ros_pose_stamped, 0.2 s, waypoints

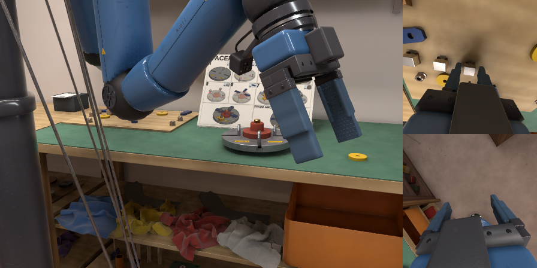R 197 -576 224, 14 -43 -89, -95 -31 0, 94. L 331 657 36, 0 0 -100, 66 -75 0, 40. Base. Camera -117 -852 337, 46 85 -26, 88 -48 -1
right_pose: {position: {x: 0.1965, y: -0.5755, z: 0.2244}, orientation: {x: 0.787, y: -0.570, z: 0.189, w: 0.137}}
right_gripper: {position: 0.0940}
left_pose: {position: {x: 0.3312, y: 0.6566, z: 0.0358}, orientation: {x: -0.935, y: -0.354, z: 0.001, w: 0.000}}
left_gripper: {position: 0.0404}
base: {forward: 0.0000, left: 0.0000, turn_left: 0.000}

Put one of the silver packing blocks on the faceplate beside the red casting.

right_pose: {position: {x: 0.1965, y: -0.5756, z: 0.2244}, orientation: {x: 0.787, y: -0.570, z: 0.189, w: 0.137}}
left_pose: {position: {x: 0.3312, y: 0.6565, z: 0.0321}, orientation: {x: -0.935, y: -0.354, z: 0.000, w: 0.001}}
base: {forward: 0.0000, left: 0.0001, turn_left: 0.000}
